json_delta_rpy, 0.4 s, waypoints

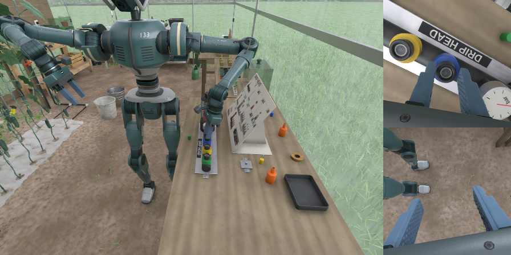R 381 -173 303, -6 43 -90, 99 16 1, 66. L 321 358 100, 6 -21 -98, -97 -26 -1, 29. Base. Camera 1075 345 648, -82 -7 -56, -7 100 -1

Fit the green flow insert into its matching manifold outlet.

{"right": {"position": {"x": 0.1, "y": -0.3, "z": 0.2}, "rotation": {"roll": 0.0, "pitch": 0.0, "yaw": -0.1}}, "left": {"position": {"x": 0.0, "y": -4.1, "z": 17.8}, "rotation": {"roll": -0.5, "pitch": -0.3, "yaw": -4.8}}, "base": {"forward": 0.2, "left": -0.1, "turn_left": 0.0}}
